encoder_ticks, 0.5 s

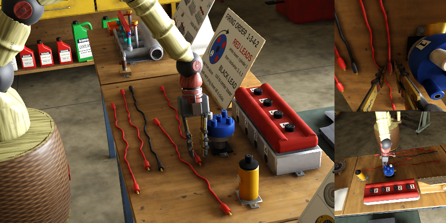R joints 2 34 23 92 -25 34 112, 613 -83 40, -2 -24 -97, 100 -4 -1, 27. Torso joints 261. Camera 213 -1482 951, 19 86 -47, 97 -25 -6
2068,2431,2312,3096,1762,2435,3320,27,261

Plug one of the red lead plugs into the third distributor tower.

2073,2445,2321,3090,1754,2415,3321,0,261
